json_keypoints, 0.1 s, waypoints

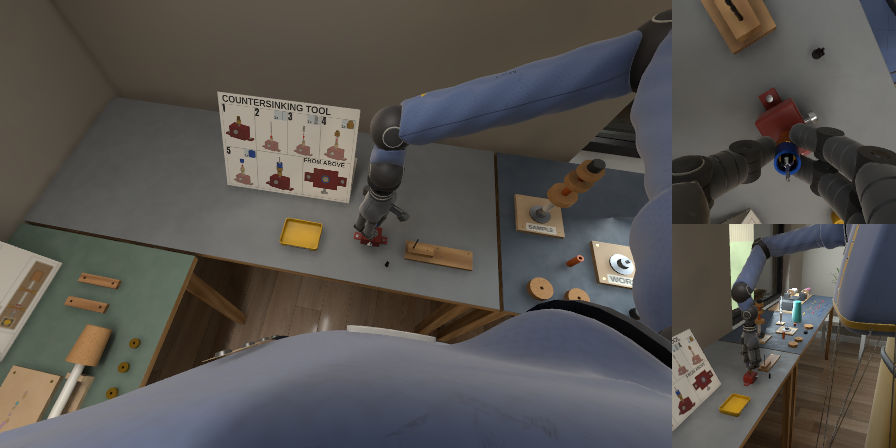R 533 -149 86, 0 0 -100, -66 75 0, 9, tips 0 -18 176, 15 14 177, -15 14 178. Camera 121 -11 915, 46 -3 -89, -7 -100 0
{"arm": {"points": [532.9, -148.9, 206.0, 542.5, -159.9, 86.0, 523.0, -137.9, 86.0], "thumb": [0.0, -17.6, 176.3], "index": [15.2, 14.2, 177.2], "middle": [-15.2, 14.4, 177.8]}}

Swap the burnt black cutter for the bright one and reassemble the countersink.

{"arm": {"points": [532.9, -148.9, 206.1, 537.6, -157.8, 86.1, 528.3, -140.1, 86.1], "thumb": [0.0, -9.1, 173.1], "index": [15.2, 9.6, 175.8], "middle": [-15.2, 7.0, 175.0]}}
